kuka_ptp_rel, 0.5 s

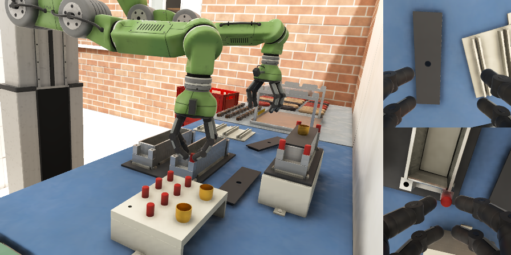R joints -7 21 52 18 36 -110 24, 617 -128 87, 0 0 -100, 95 32 0, 18, tips 18 -18 146, 18 16 146, -18 12 145, -18 -12 145. L joints 14 36 40 19 39 -116 8, 646 338 140, 0 0 -100, -96 28 0, 71, tips 19 44 146, 18 -44 147, -18 -43 147, -18 44 146. Torso joints 819. Base. Camera 912 -691 325, -46 85 -27, 87 49 8

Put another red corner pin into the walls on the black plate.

R: PTP_REL {A1 6.77, A2 -8.28, A3 11.63, A4 3.31, A5 5.43, A6 -10.18, A7 9.40}
R: GRIP(28.0)
R: SET_thumb({thumb_x 0.0, thumb_y -0.3, thumb_z 1.0})
R: SET_index({index_x 0.0, index_y 1.4, index_z 0.5})
R: SET_middle({middle_x 0.0, middle_y 5.0, middle_z 1.6})
R: SET_ring({ring_x 0.0, ring_y -3.9, ring_z 1.5})
L: PTP_REL {A1 0.04, A2 0.23, A3 -1.13, A4 0.57, A5 -0.26, A6 0.46, A7 -0.29}
L: GRIP(71.8)
SET_torso({t1 3.8})
